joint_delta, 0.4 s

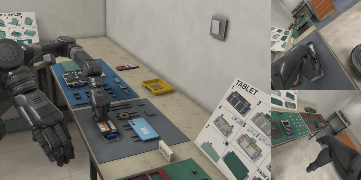R joints 111 66 -71 119 -105 109 -106, 430 -325 254, 0 0 -100, 88 -48 0, 96, tips 15 -12 123, 21 106 124, 4 106 125, -13 107 122, -28 104 102. L joints 84 69 -87 122 90 -48 -8, 401 187 22, -3 -5 -100, -52 86 -3, 13, tips 17 -27 105, 17 -67 107, 6 -43 74, -10 -41 66, -21 -39 60. Torso joints 233. Base. Camera 675 -837 647, -9 90 -42, 99 11 2

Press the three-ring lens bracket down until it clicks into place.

R501500501500501501500500 L511500510505511483506501t499501502i500500501m500500500r500500500l500500500 B500500500
